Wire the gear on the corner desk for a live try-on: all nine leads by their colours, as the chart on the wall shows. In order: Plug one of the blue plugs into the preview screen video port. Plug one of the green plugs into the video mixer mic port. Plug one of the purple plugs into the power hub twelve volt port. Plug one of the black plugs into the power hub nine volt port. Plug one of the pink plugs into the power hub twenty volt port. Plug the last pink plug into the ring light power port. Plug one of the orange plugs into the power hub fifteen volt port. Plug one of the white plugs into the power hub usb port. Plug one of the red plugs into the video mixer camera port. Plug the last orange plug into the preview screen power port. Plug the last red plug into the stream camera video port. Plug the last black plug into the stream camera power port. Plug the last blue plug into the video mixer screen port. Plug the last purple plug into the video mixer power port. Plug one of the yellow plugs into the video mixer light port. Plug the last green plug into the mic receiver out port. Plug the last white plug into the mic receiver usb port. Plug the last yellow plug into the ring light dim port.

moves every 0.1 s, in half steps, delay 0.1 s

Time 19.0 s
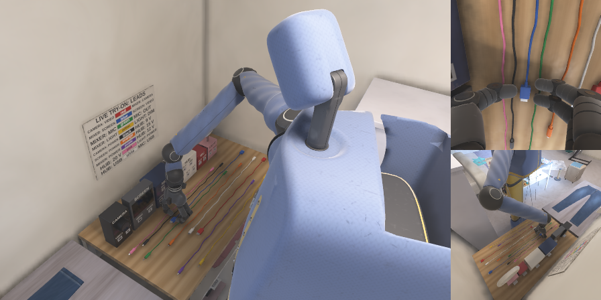C538 R453805511497600496587500450029t500473659i515525660m485525660e527651563

R502514498
R502516498i500500501
R500516498
hold
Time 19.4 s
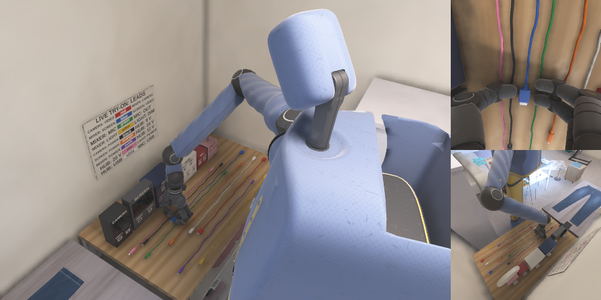C538 R453806511497600496587501450029t500473658i515525658m485525659e526653562

Ri500500503m500500501
Rm500500501
R502512498t500499502i500502503m500497501
R502502498t500499501i500502502m500496501
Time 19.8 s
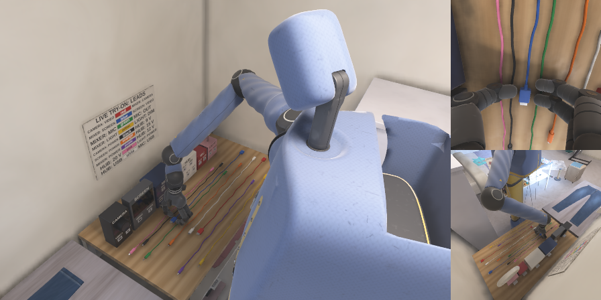C538 R453806511498600496587500450029t500473657i515525658m485525659e526653562

R502492498
R502492498t500501500i500500501m500500499
Rt500504499i500498500m500499499
Rt500505500i500496500m500495500
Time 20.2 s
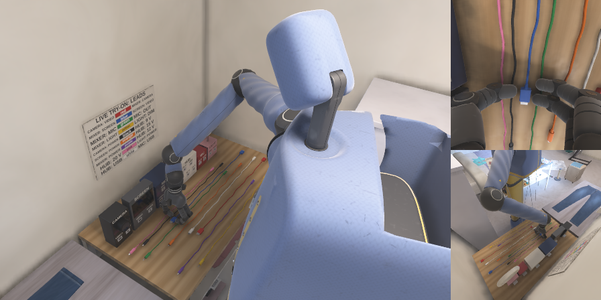C538 R453806511497600496587500450028t500473658i515526660m485522660e527652562

Rt500504501i500496501m500496501
Rt500503501i500496501m500496501
Rt500503500i500496500m500495500
Rt500503500i500495500m500495500
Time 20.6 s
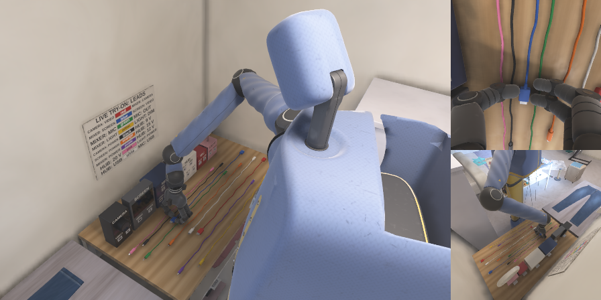C538 R453805511497600496587501450019t500478659i515521660m485518660e527652562

Rt500503500i500495500m500495500
R502498498t500498500i500495500m500500499
Ri500495500
Ri500495500m500501499
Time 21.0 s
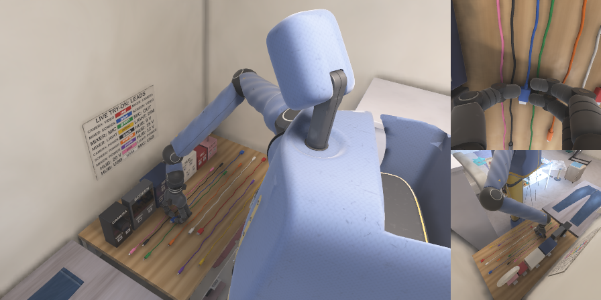C538 R453805511497600496587501450014t500479659i515516660m485516660e527652563

R500498498i500495500
Ri500495500
Ri500495500
Rt500503500i500500499m500499500
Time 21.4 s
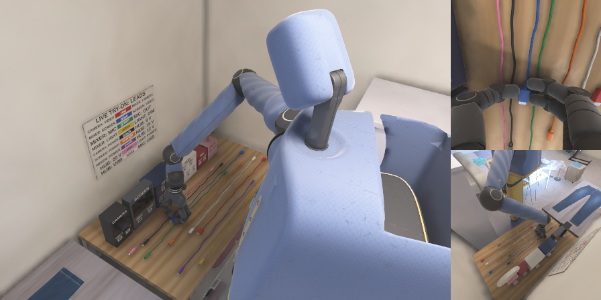C538 R453806511497600496587501450013t500478659i515510660m485516660e527652562

Rt500505499i500499499m500498499
Rt500506498i500499498m500496499
hold
R502492498i500497499
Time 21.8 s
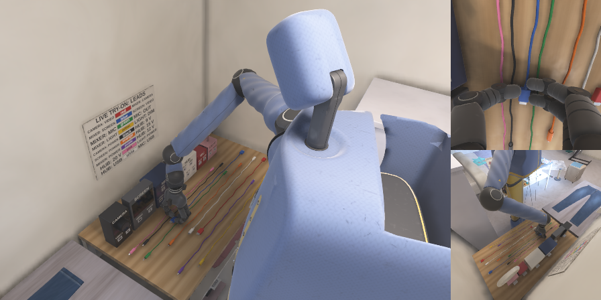C538 R453805511497600496587501450010t500480658i515510660m485516660e527652562

R502486498
R500480498t500504499e498488502
R500476498
R501474496
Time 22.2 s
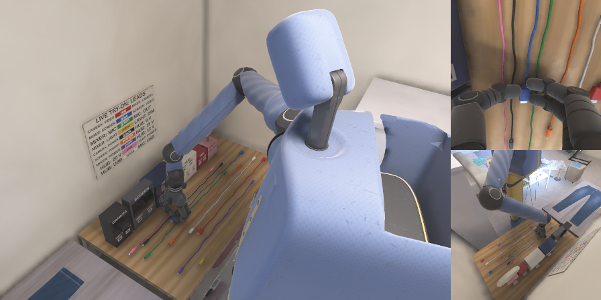C538 R453803511497600496587501450010t500481658i515510660m485516660e527651563

R502476496
R500484498
hold
hold
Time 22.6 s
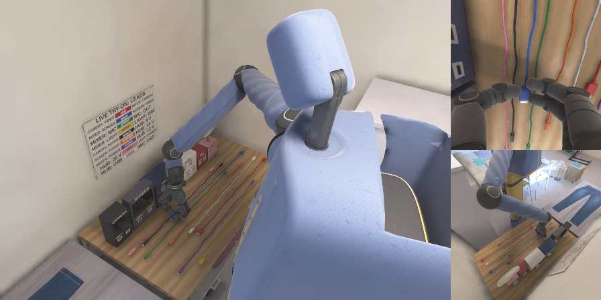C538 R453799511497600496587501450009t500481659i515510660m485516661e529649564

hold
R501484496500510498500t500509495i500493496m500491496
R497472494498520498500t500517490i500487492m500485492
R490476487496528499500t500523485i500481488m500480488
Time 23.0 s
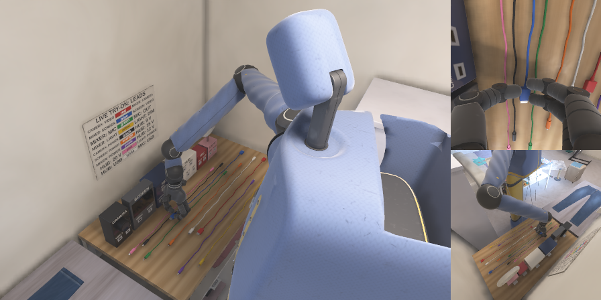C538 R453798511497600496584500446009t500481659i515510660m485516661e528648564

R486488480496534499500t500523484
R481496477496538499500t500524483i500480487m500478487
R479498477496538499500
R481498477496536501500t500525483
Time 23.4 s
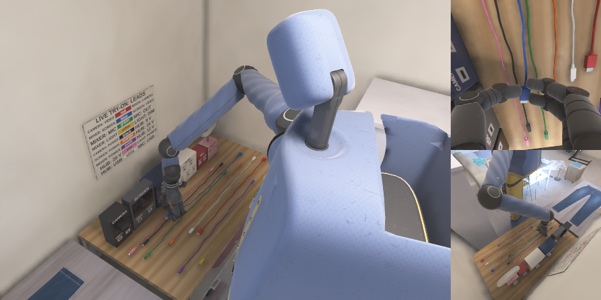C538 R449796507497600494567498426009t500481659i515509660m485516661e528649563

R481498475496536501500
R483498476496536501500e490506497
R481498475496536501500
R481496477496536501500
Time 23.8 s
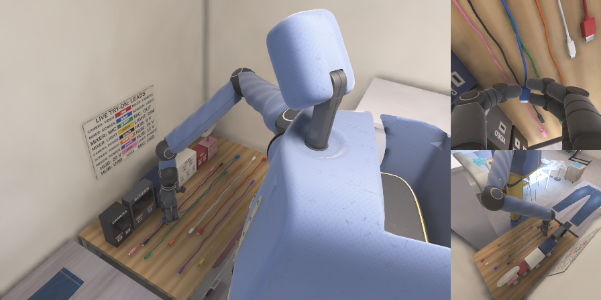C538 R445796502494599492545496411009t500481660i515509661m485516661e525651562

R483498476496538501500
R481498475496538503500
R481498475496536503500
R481498475496536503500
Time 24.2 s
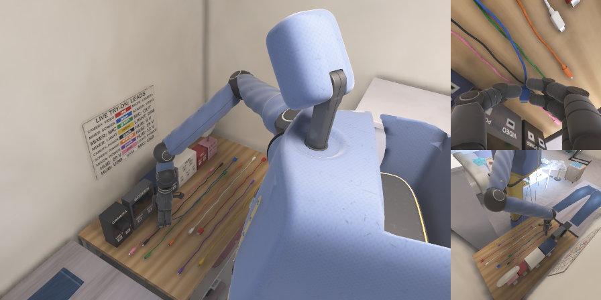C538 R440796498490599491519493402009t500481660i515509661m485516661e524654561

R481496475496536503500
R483498476496536503500
R481498475498538504500e489510494
R481498477498538504500
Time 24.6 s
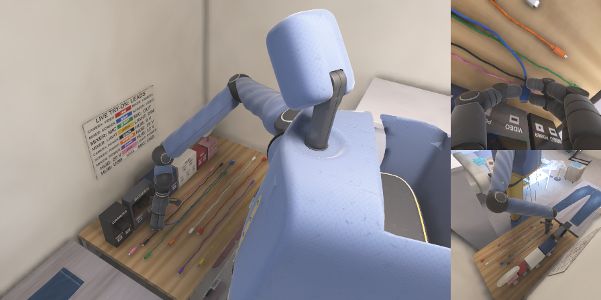C538 R436796493486599491492490401009t500481660i515509661m485516661e522657560

R479498477498536504500
R480500485498536504500
R476502497498536504500
R477504505499530504500
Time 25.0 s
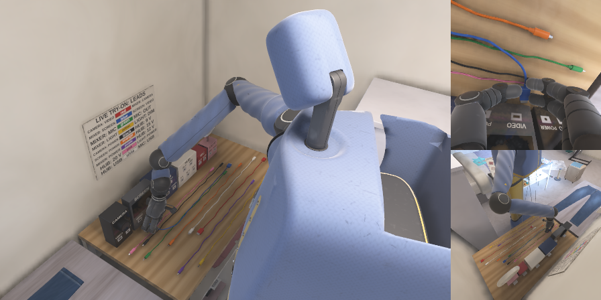C538 R431797490481598494465488407009t500481660i515509661m485516661e519660559

R479504509499522504500
R485500506500514502500
R492498503500508502500
R496498499
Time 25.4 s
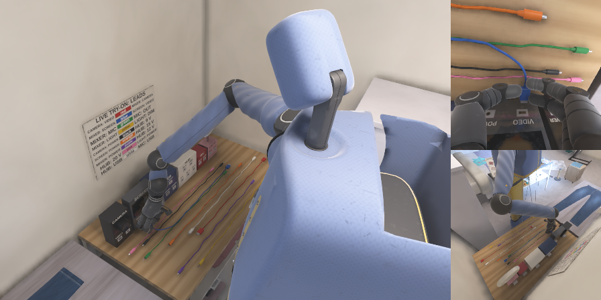C538 R427798492479598496452487413009t500481660i515509661m485516661e518662558

hold
hold
R500498498500502500500
hold
hold
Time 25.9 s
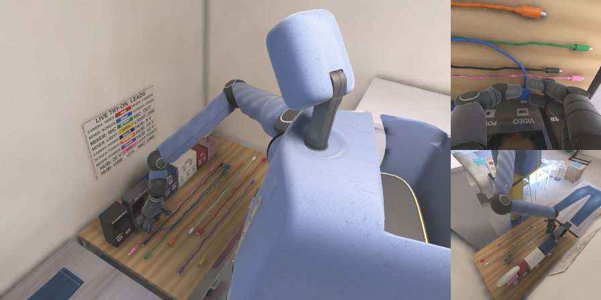C538 R426798492479598497451486414009t500481660i515509661m485516661e518662558

hold
hold
R491488505499500494500
R482480512497500490500
R478484511497500492500
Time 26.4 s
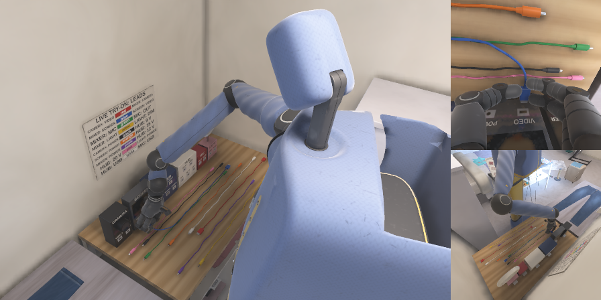C538 R425797493481598496450487414009t500481660i515509661m485516661e516661557

R485494508t500525481i500480487m500479488e482494496
R492498503
R496498503
R496498501
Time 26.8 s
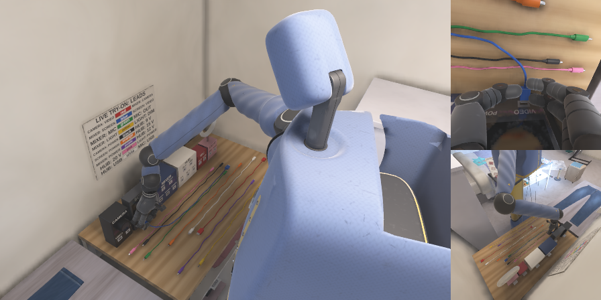C538 R422796495484599495450487414009t500482660i515509661m485516661e514660557

R496498499
R494498499
R494496501t500518489i500490495m500469480
R492494503t500512497m500469478
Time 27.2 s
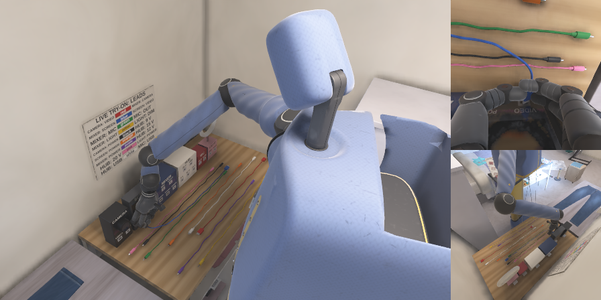C538 R421797495484599495450487414000t500493649i515498652m485518665e513661556

R489494505i500492499m500475482
R489494505
R491496505t500511498i500490498m500476480
R491498507
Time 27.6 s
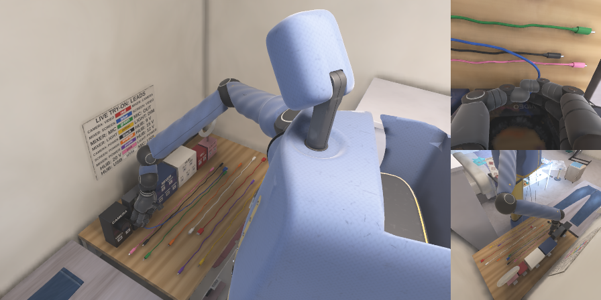C538 R419796496484599495450487414000t500495649i515500652m485515667e512661556

R491498509502502500500t500511497i500488497m500475479
R491498509t500511497
Rt500511497i500487497
hold
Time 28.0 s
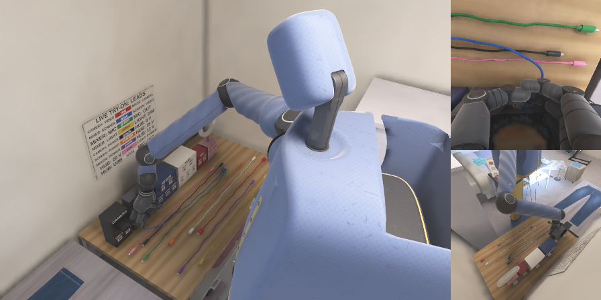C538 R418796496484599495450488414000t500496650i515500653m485515667e511661556

hold
hold
hold
R500498502t500510496i500489497m500476479
R507496495502502500500t500499502i500501502m500487485
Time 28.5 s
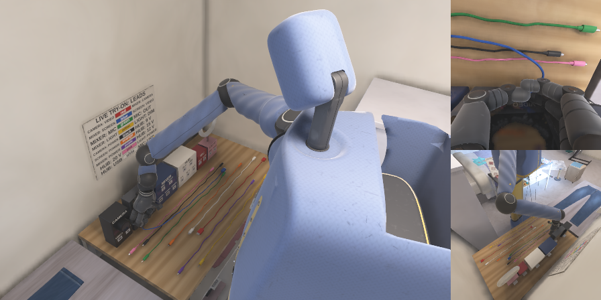C538 R418796496483599495451488414000t500496650i515500653m485515667e512661556

R507496495t500483508i500518506m500504491
Rt500476509i500522507m500513493
R502496496t500476509m500512494
Rt500487504i500516503m500511500
